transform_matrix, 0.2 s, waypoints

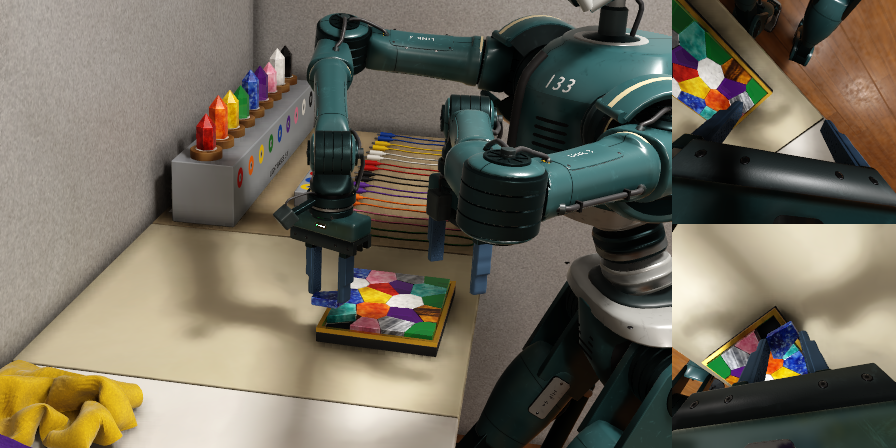R 411 -22 71, -1 -1 -100, 70 -71 0, 42. L 259 100 150, 0 0 -100, -21 98 0, 110. Base. Camera 676 1389 715, -18 -92 -35, -98 18 3
right matrix: 0.713 0.701 -0.010 0.411 0.701 -0.713 -0.006 -0.022 -0.011 -0.002 -1.000 0.071; gripper: 0.042
left matrix: -0.977 -0.213 0.003 0.259 -0.213 0.977 0.002 0.100 -0.004 0.001 -1.000 0.150; gripper: 0.110
base: 0.000 0.000 0.000

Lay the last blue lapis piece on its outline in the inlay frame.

right matrix: 0.662 0.749 -0.009 0.398 0.749 -0.662 -0.007 -0.005 -0.011 -0.002 -1.000 0.064; gripper: 0.036
